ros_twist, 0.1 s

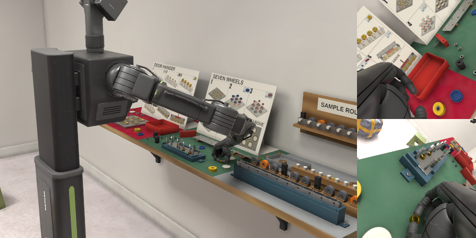R 501 -176 -2, 0 -1 -100, -17 99 -1, 4, tips 15 26 90, 16 49 91, 5 36 57, -8 34 52, -17 33 47. L 404 379 150, 0 -1 -100, -95 30 0, 12, tips 14 -22 91, 14 -56 91, 6 -37 62, -8 -34 56, -19 -34 49. Base. Camera -625 -1411 640, 57 78 -27, 81 -59 1

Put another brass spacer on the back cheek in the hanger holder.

right_twist: {linear: {x: -0.004, y: 0.001, z: 0.079}, angular: {x: 0.00, y: 0.00, z: 0.00}}
right_gripper: {position: 0.000}
right_thumb: {thumb_x: 0.000, thumb_y: 0.000, thumb_z: 0.000}
right_index: {index_x: 0.000, index_y: 0.000, index_z: 0.000}
right_middle: {middle_x: 0.000, middle_y: 0.000, middle_z: 0.000}
right_ring: {ring_x: 0.000, ring_y: 0.000, ring_z: 0.000}
right_little: {little_x: 0.000, little_y: 0.000, little_z: 0.000}
left_twist: {linear: {x: 0.000, y: 0.000, z: 0.000}, angular: {x: 0.00, y: 0.00, z: 0.00}}
left_gripper: {position: 0.013}
left_thumb: {thumb_x: 0.000, thumb_y: 0.000, thumb_z: 0.000}
left_index: {index_x: 0.000, index_y: 0.000, index_z: 0.000}
left_middle: {middle_x: 0.000, middle_y: 0.000, middle_z: 0.000}
left_ring: {ring_x: 0.000, ring_y: 0.000, ring_z: 0.000}
left_little: {little_x: 0.000, little_y: 0.000, little_z: 0.000}
cmd_vel: {linear: {x: 0.000, y: 0.000}, angular: {z: 0.00}}
